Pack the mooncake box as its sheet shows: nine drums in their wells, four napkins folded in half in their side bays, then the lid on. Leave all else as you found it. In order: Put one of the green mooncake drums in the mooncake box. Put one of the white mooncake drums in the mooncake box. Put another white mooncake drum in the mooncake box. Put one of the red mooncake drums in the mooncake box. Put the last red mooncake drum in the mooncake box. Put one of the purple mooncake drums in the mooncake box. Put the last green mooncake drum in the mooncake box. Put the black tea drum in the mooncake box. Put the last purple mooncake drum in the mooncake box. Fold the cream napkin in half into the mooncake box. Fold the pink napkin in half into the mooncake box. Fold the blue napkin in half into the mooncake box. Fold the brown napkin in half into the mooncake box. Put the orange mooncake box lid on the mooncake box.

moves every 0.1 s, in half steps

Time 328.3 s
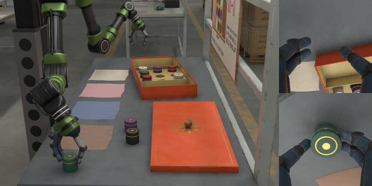C520 R438657530500600500408500539048t500467646i512532647m488532647e412614622 L499633859500600501597500477050t500534645i512467647m488467647e439622803

Rt500505500i500495500m500494500
Rt500501500i500495500m500499500
Rt500504499i500497499m500497499
Rt500510498i500493499m500492498
Rt500516496i500490498m500487497
Rt500516495i500489497
Rt500516496i500488497m500486497
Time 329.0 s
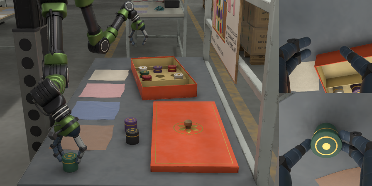C520 R438657530500600500408500539044t500469645i512530647m488531647e412614622 L499633859500600501597500477050t500534645i512467647m488467647e439622803

Ri500487497
hold
hold
R499492502
R499484502
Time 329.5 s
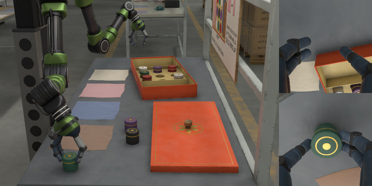C520 R438657530500600500408500539044t500470645i512530647m488531647e412614622 L499633859500600501597500477050t500534645i512467647m488467647e439622803

R499470502
R502458504
R509444512500498500500
R517436523
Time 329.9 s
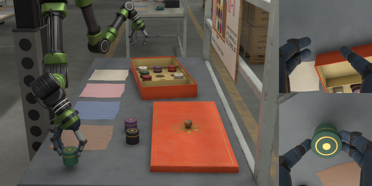C520 R439650531500600499408500538044t500470645i512530647m488531647e412614621 L499633859500600501597500477050t500534645i512467647m488467647e439622803

R531430542500494500500
R543430556500490500500
R557438574501486498500
R567448584503484500500
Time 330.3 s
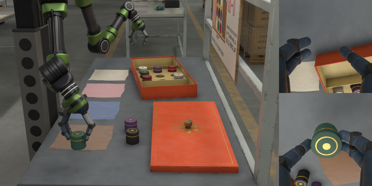C520 R446640540500600499406501533044t500470645i512530647m488531647e415615624 L499633859500600501597500477050t500534645i512467647m488467647e439622803

R574460595503480500500
R578470598502478501500
R582480603500476500500
R583488605500474500500
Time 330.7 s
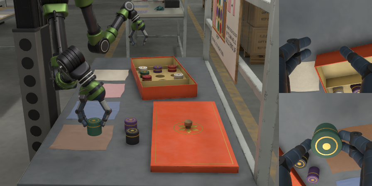C520 R459635556500600499402500522044t500470645i512530647m488531647e418619632 L499633859500600501597500477050t500534645i512467647m488467647e439622803

R582492606501474498500
R582496606501474498500
R583496605501474498500
R583496605501472498500
